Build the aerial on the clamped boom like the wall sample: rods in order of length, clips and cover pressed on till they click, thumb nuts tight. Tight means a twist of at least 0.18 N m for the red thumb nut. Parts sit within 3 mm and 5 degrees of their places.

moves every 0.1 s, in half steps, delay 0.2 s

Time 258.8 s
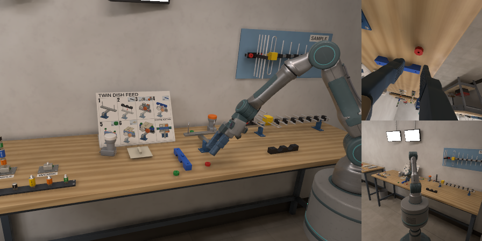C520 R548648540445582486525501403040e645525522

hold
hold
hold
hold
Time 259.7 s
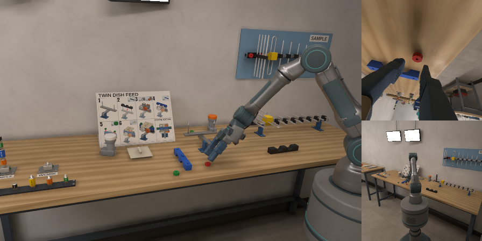C520 R547656540445582484526499404040e639529525

R504522501
R503516503
R503510503
R501502502
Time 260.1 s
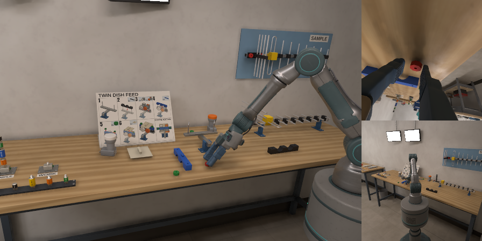C520 R546662541444582484526500404040e635533527

hold
hold
R502496499500500500479
hold
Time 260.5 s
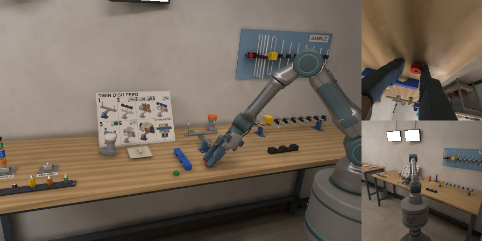C520 R546663541444582484526499404040e634534528

hold
hold
hold
hold
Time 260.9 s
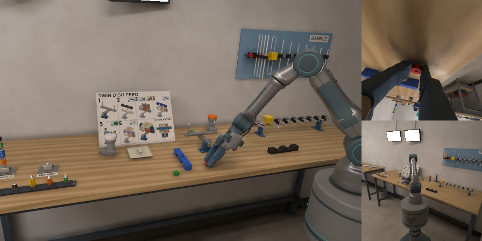C520 R546663541445582484526499404025e634534528

R502498501502500501494
hold
hold
R504476499500500500490
R508456502
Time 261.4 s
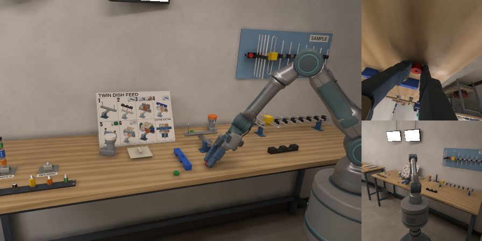C520 R546663541444582485526500404025e634534528

R524454519
R544462538
R565460554
R578452558
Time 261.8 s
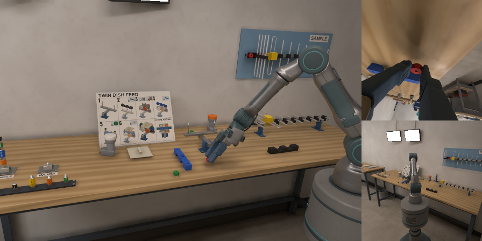C520 R548657543445582485526500404024e639530527

R584450559
R586450560
R585450562
R585452562
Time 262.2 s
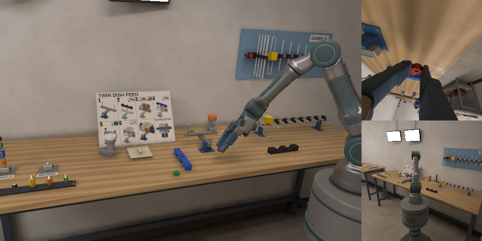C520 R563647555444581485526500404024e652523529

R583452561
R583452561
R583452563
R582452565
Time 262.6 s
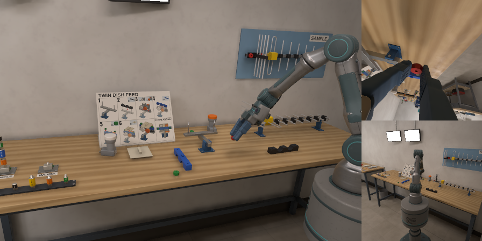C520 R581637568444581485526500404024e666518529

R582454565
R582454565501498498500
R582456565501496498500
R581456568501492498500
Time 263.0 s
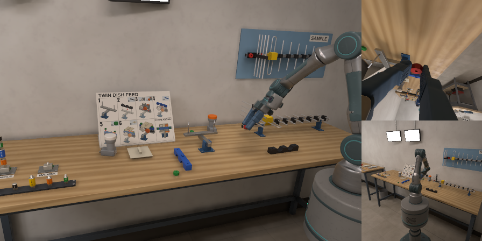C520 R599627582444581485526500404024e676516529

R580458569501488498500
R579460568501484498500
R580462569501480498500
R578464572501476498500
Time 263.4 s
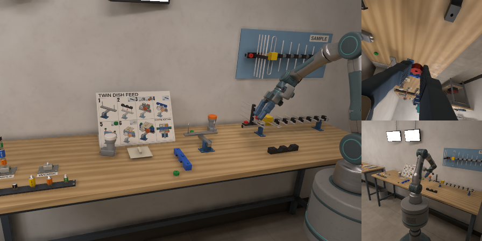C520 R617617596445581481532500405024e682516532

R575468575500476500500
R573472578500474500500
R573478580501474498500
R565484585501474498500
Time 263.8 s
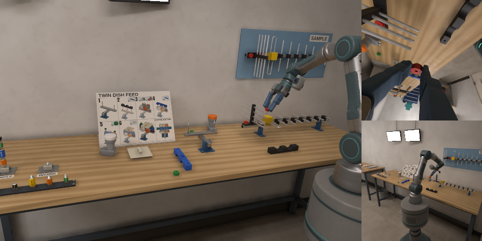C520 R634610612449581472547499412024e685520544

R554498591501472498500
R541514594500472500500
R514540588500476500500
R485562578501478499500
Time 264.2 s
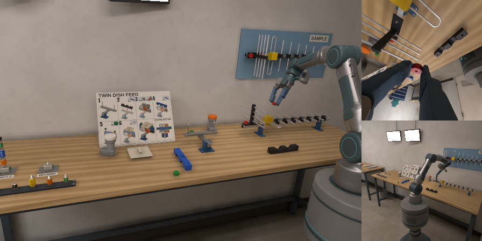C520 R648607631456582462564499423024e687532563

R457576557501478499500
R441580539501480502500
R440572523501484502500
R449558512503490500500
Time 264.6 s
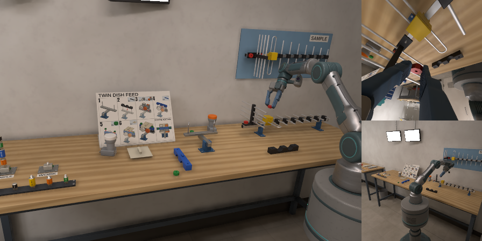C520 R647619648464582455577497436024e682553584

R462540504503494501500
R474526500500496500500
R487512499500498500500
R496504498
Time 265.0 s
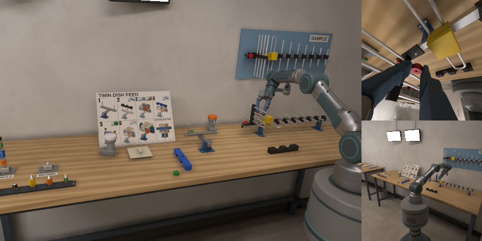C520 R636632653468582452582498443024e675566591

hold
hold
hold
hold
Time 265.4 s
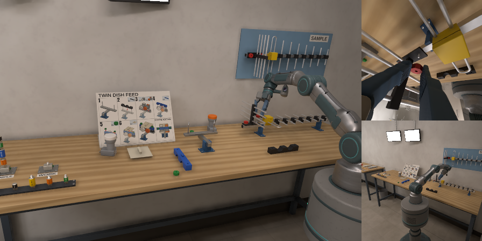C520 R635634653469582452583498444024e674569592

R498496494
R497496492
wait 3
R500514500
R501528502
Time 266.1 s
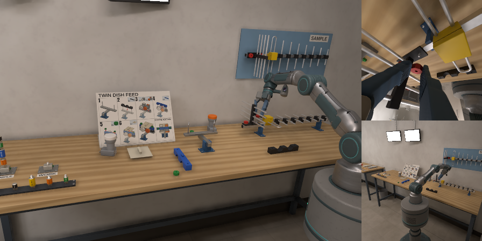C520 R634634652469582452583498444024e674568591

R500526500
R499516498
R500512496
R500512496
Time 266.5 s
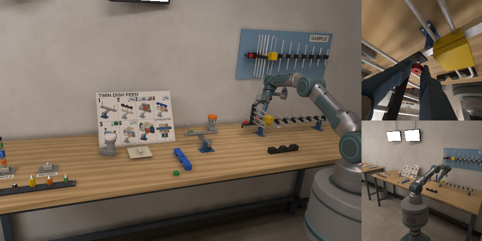C520 R634638653469582451583498444024e674571592

R500510496
R501510497
hold
hold
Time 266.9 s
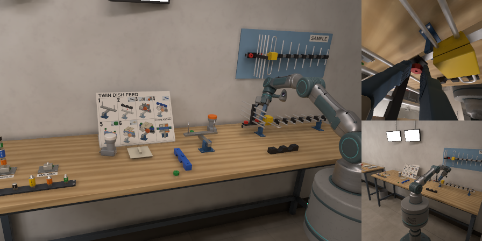C520 R634642653469582451583498444024e674571593

R500504496500528500500
R496504493500558500500
R492504493500584500500
R490502496500600500500
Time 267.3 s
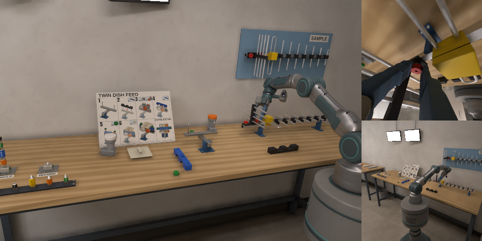C520 R634642653465582454578498438024e675569592

R487502498500612500500
R487502501498614499500
R489502502498610500500
R490502504498600502500
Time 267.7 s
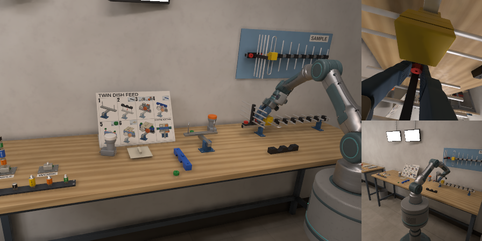C520 R632642652443582489517498401024e681545577

R494502501498568502500
R498502501498534501512
R501502497498512501500
hold
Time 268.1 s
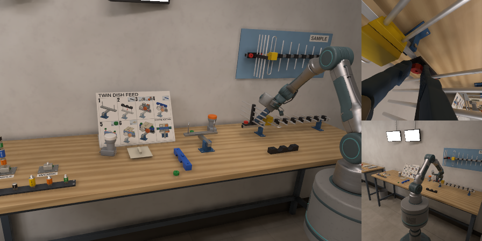C520 R630642653450582529448498415024e679531562

R502496499
hold
R500496496502500499500
R497496495503500498500
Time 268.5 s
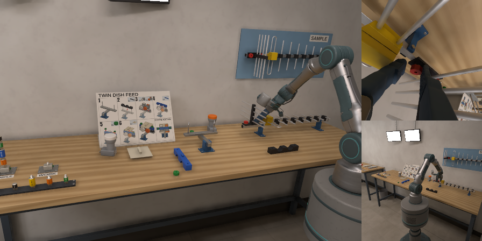C520 R630643653452582531443497418036e679531560

hold
hold
hold
R499496496
R499496496501496502500
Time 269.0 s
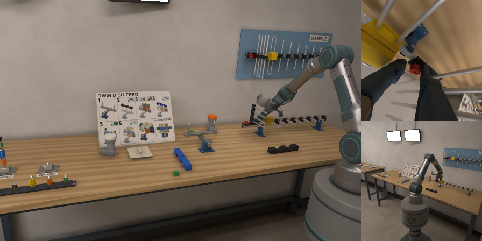C520 R629643653453582532443499418036e678530560

R500496493503476501500
R503496491503448498500
R508498490502418499500
R515500493499398498500
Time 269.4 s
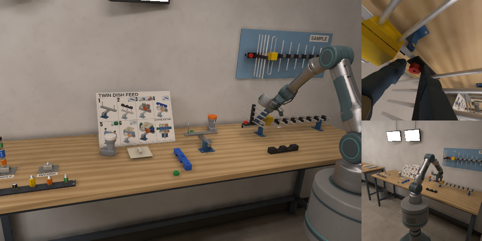C520 R629642652449581527454500411036e679531561

R517500495499388498500
R518500497500386498500
R516500501500390498500
R512500502501400498500
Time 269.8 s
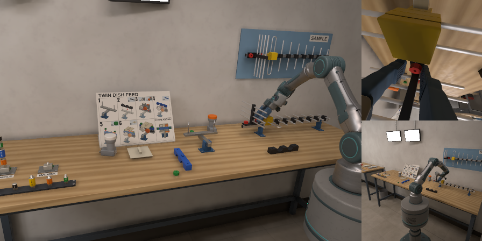C520 R632642651445582484529501404036e681543575

R506498502499430497500
R499498499499468499485
R496496495500510500500
R494496495501548502500
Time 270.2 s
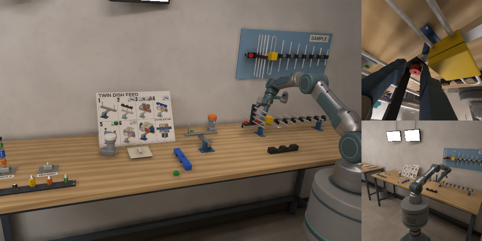C520 R634643653465582455579500439036e676566591

R491496495501580502500
R486496495501602501500
R485496498499612502500
R484496498499614502500
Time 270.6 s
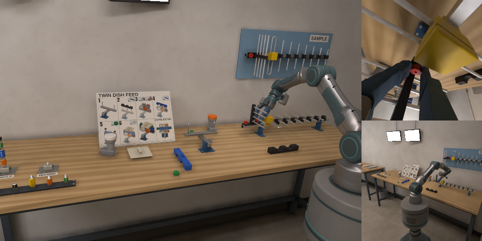C520 R633643652449582474547501412025e679555585

R484496502498608502500
R486494501498598502500
R490494501499568502500
R493494499499532503511
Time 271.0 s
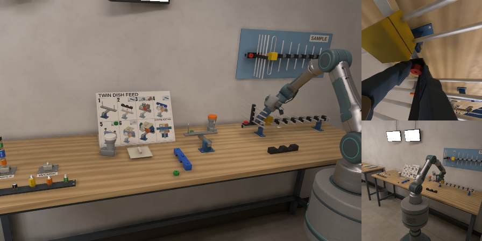C520 R630643653446582521465501406025e681535566

R497494492499488503500
R498496487498450501500
R503496486500416500500
R514498492502394499500
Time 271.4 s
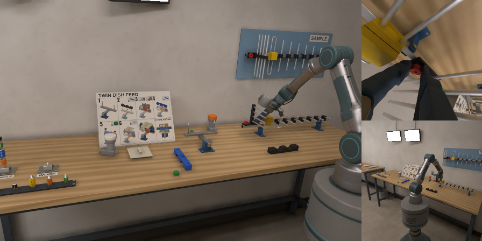C520 R630643652449581527454500411033e679531561

R520500497499384498500
R518500499500384498500
R514500500500388498500
R512498503501398498500
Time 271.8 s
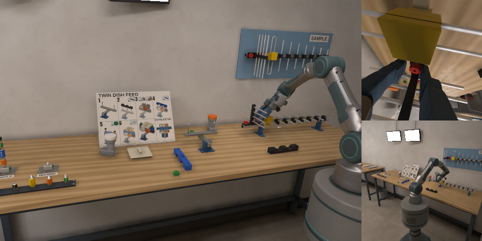C520 R632642651445582483530501405036e681543576

R506498502499428497500
R500498500499466499485
R496498495500510500500
R494498495501548502500
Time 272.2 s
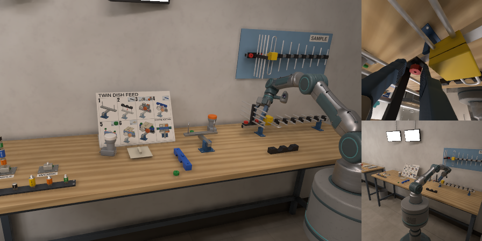C520 R634643653466582454580500441036e675567591

R489496493501582502500
R487496493500604500500
R485496497499614502500
R485494499499616502500
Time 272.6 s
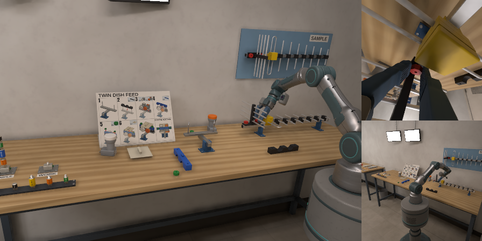C520 R633643652449582473548501412025e679556585

R486494502498610502500
R486494501498600502500
R490494501499570502500
R495494498499532503511
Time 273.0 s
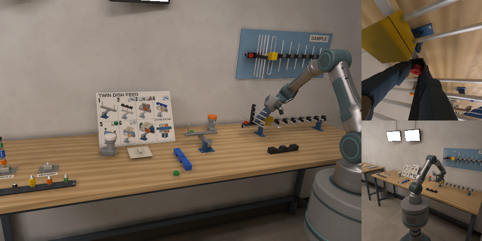C520 R630643653446582520466501406025e681535567

R497494492499488503500
R500494486500450500500
R507498489500418500500
R515500493499396498500
